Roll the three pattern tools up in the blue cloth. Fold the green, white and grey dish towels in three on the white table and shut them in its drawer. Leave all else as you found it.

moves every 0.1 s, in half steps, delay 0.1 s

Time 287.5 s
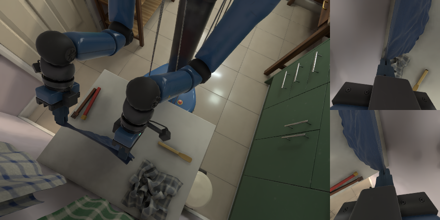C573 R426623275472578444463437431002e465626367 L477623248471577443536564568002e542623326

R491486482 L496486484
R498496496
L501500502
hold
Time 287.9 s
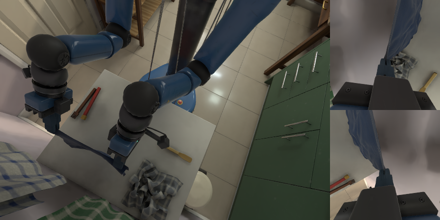C573 R424619269470575441466434433002e464624364 L475619244470575441534566567002e540622323

hold
hold
hold
hold
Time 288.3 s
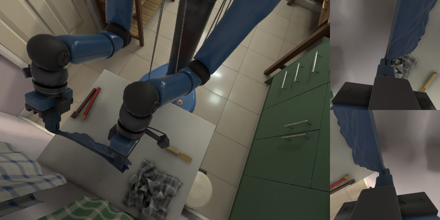C573 R424619269470575441466434433002e464624364 L475619244470575441534566567002e540622324

hold
hold
R498500501
hold
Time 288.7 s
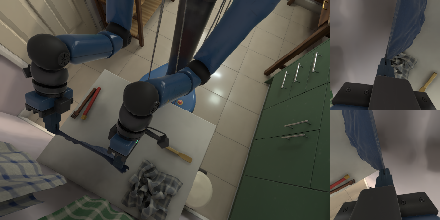C573 R424619269470575441466434433002e464624364 L475619244470575441534566567002e540622324

hold
hold
hold
hold
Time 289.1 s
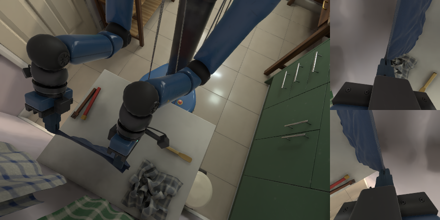C573 R424620269470575441466434433002e464624364 L475620244470575441534566567002e540622324

hold
hold
hold
hold
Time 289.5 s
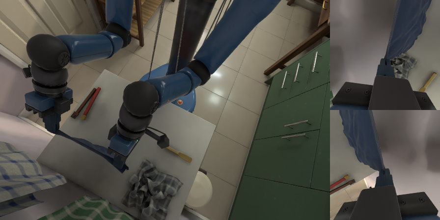C573 R424620269470575441466434433002e464624364 L475620244470575441534566567002e540622324

hold
hold
hold
hold
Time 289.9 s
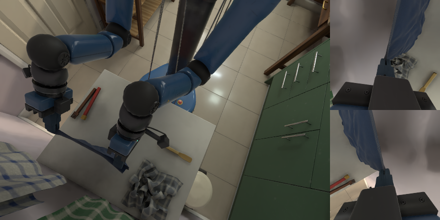C573 R424620269470575441466434433002e464624364 L475620244470575441534566567002e540622324

hold
hold
hold
hold
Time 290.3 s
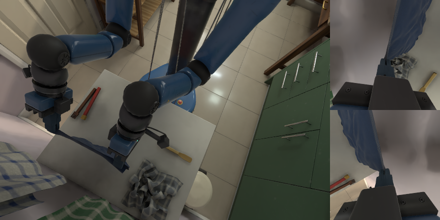C573 R424620269470575441466434433002e464624364 L475620244470575441534566567002e540622324

hold
hold
hold
hold
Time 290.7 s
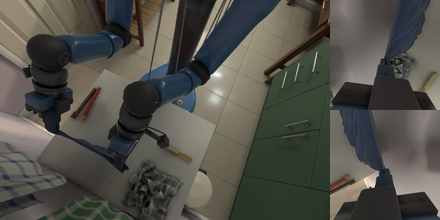C573 R424620269470575441466434433002e464624364 L475620244470575441534566567002e540622324

hold
hold
hold
hold
R503512505503500501500 L502512504
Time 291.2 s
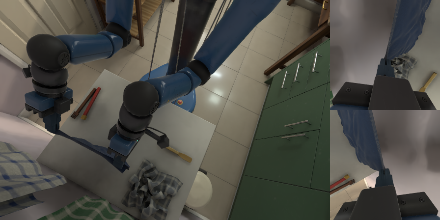C573 R424620269470575441466434433002e464624364 L475620244470575441534566567002e540622324

R506528512504500500500 L504526512503500496500
R513540525507500496500 L510538524506500495500
R518544536511500495500 L516546537510500493500
R521546541511500495500 L522548543512500494500
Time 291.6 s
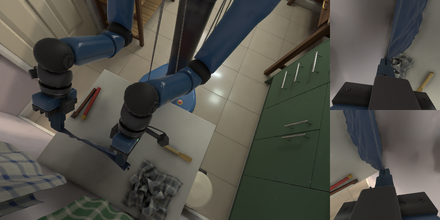C573 R426625272471577443465436431002e465626367 L476625246471577443535564569002e542623326

R523548542511500495500 L522548543512500494500
R524548544512500494500 L522548543511500495500
R523546545512500494500 L523546545511498495500
R522546543512500494500 L523546545512500494500
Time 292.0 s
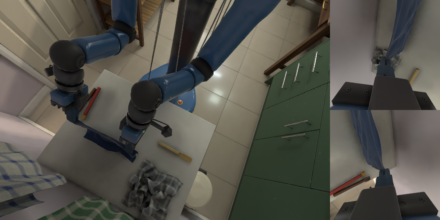C573 R430636282475583450462444426002e468629374 L481636256475583450538556574002e547627332

R522546543513500494500 L522546543513500494500
R523546545512500494500 L523546542512500494500
R523546545512500494500 L523546542512500494500
R522546543511500495500 L522546543512500494500
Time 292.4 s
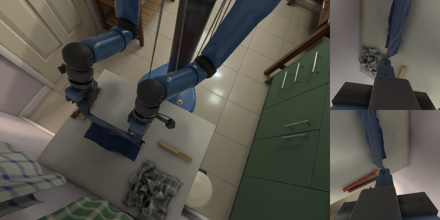C573 R435646291479588458460453421002e471632382 L486646266479588458540547579002e552630337

R522546543511500495500 L522546543512500494500
R522546543514500493500 L523548545512500494500
R522546543516500492500 L523548545514500493500
R523548545516500492500 L522546543516500492500
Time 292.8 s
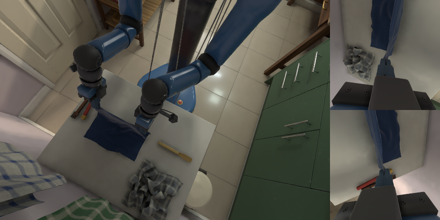C573 R440657301483593467458463417002e474634390 L491657275483593466542538583002e558633342

R523548545516500492500 L522548543516500492500
R522548543516500492500 L522548543516500492500
R522546543518500491500 L524546544518500491500
R523546545518500491500 L523546542517500489500
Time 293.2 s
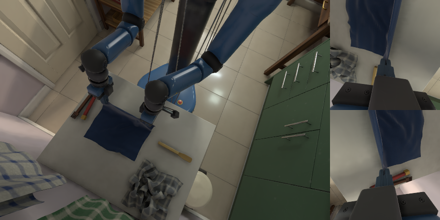C573 R445666309488597477456474414002e476635395 L495666284488596477544526586002e562634346

R522546543516500492500 L522546543516500492500
R521542541514500493500 L521542541514500493500
R520536539514500493500 L521538541514500493500
R517528534511500495500 L517528534511500495500
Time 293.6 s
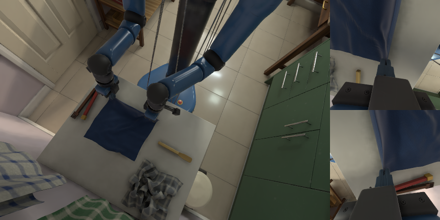C573 R450678320495599491455490411002e477636400 L501678294495599490545511589002e565635349

R514520529507500496500 L514520527507500496500
R514516527505500497500 L514516527507500496500
R513514525505500497500 L513514525505500497500
R511514521505500497500 L510512520504500498500
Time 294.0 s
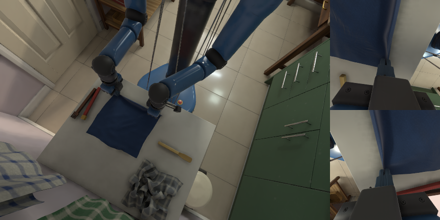C573 R454683327499600497455497411002e479636404 L504683301499600497545503589002e568635351

R507510514 L509508513504500498500
R504504507502500499500 L505504506
hold
L501500502
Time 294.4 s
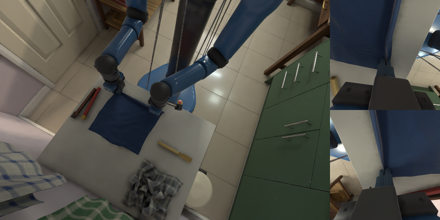C573 R455685330500600500455500411002e480636406 L506685304500600499545501589002e569636353

hold
hold
R502500504501500502506 L501500502500500500506
R504500507501500502511 L503500505500500500511
R504500507 L504500507
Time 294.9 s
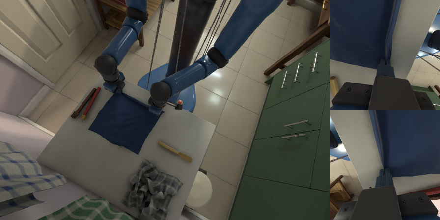C573 R455685330500600500455500411002e480636406 L506685305500600499545501589002e569636353

R504500507500500500518 L505500509502500499518
R503500505 L504498507
R503500505 L504498507
hold
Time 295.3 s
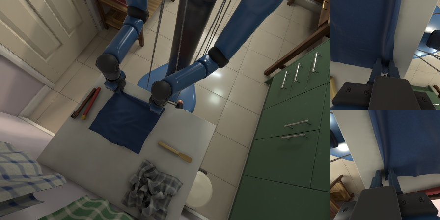C573 R456685332499600500455500411020e480636408 L507685306500600500545500589020e570636354

hold
hold
R502500504500500500505 L501500502500500500505
R504500507500500500517 L503500505500500500517
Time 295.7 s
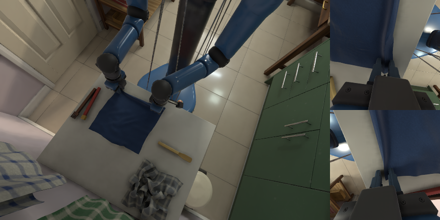C573 R457685333499600500455500411020e480636408 L507685307500600500545500589020e571636354

R505500511 L505500509
R506498512502500499522 L506498512500500500524
R505492511499500498500 L505490511498500501500
R505482506497500499500 L504482507496500502500
